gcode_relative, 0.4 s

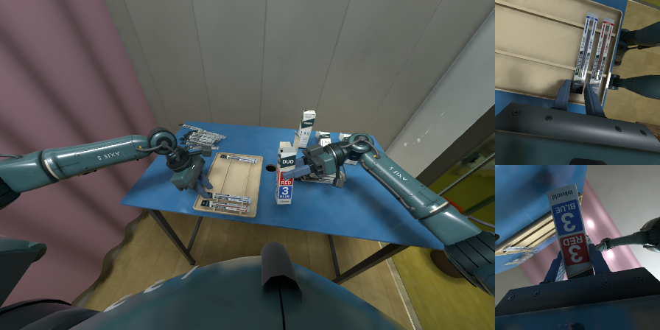R 454 -51 123, -28 91 -32, -92 -15 37, 42. L 419 190 34, -1 -41 -91, -100 1 1, 27. Base. Camera 110 12 473, 71 10 -70, 14 -99 0

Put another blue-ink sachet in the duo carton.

T1 G91 G1 X0.0 Y0.0 Z0.0 A0.0 B0.0 C0.0 S40.5
T2 G91 G1 X0.0 Y0.0 Z-9.7
